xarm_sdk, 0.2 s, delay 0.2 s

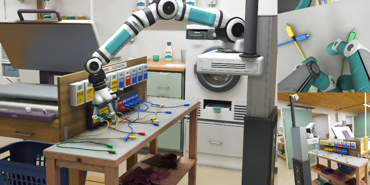R 473 437 99, -31 -8 -95, 85 42 -31, 39, tips 0 28 100, 20 -7 147, 16 22 108, -16 22 108, -20 -6 147. Base. Camera -346 2102 562, 38 -91 -18, -92 -38 0
arm.set_servo_cartesian([473.4, 437.0, 99.3, -161.7, -3.4, 115.0])
arm.set_gripper_position(209)
arm.move_thumb(0.0, 28.3, 100.4)
arm.move_index(19.6, -6.5, 146.6)
arm.move_middle(15.9, 21.8, 107.9)
arm.move_ring(-16.0, 21.8, 108.5)
arm.move_little(-19.6, -6.1, 147.1)
base.move(0.0, 0.0, 0.0)

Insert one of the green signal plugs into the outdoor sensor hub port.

arm.set_servo_cartesian([473.0, 472.2, 83.4, -157.8, -2.3, 97.6])
arm.set_gripper_position(207)
arm.move_thumb(0.0, 28.3, 100.5)
arm.move_index(19.7, -6.6, 146.6)
arm.move_middle(16.0, 21.9, 108.1)
arm.move_ring(-15.7, 22.1, 107.7)
arm.move_little(-19.6, -6.1, 147.2)
base.move(0.0, -0.1, 0.0)
